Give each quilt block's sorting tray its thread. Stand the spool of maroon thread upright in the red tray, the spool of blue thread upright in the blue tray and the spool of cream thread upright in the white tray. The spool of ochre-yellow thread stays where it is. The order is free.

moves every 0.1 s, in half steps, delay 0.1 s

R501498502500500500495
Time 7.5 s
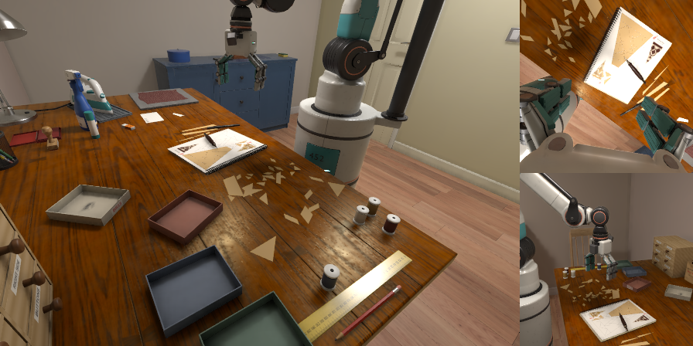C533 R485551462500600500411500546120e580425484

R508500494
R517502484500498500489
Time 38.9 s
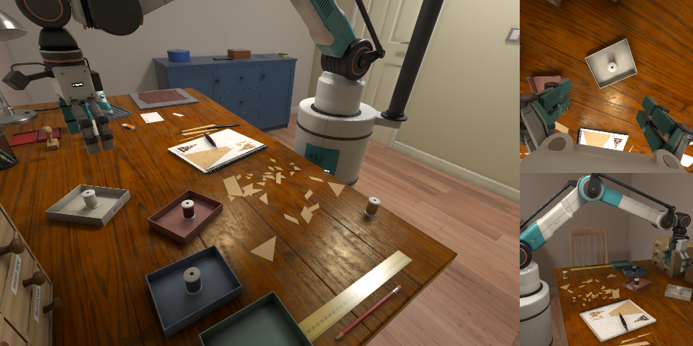C533 R408564378500600500429500570120e505463440

hold
hold
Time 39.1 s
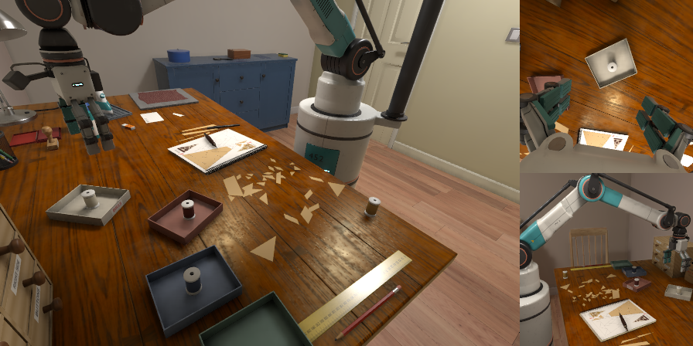C533 R408564378500600500429500570120e505463440

done
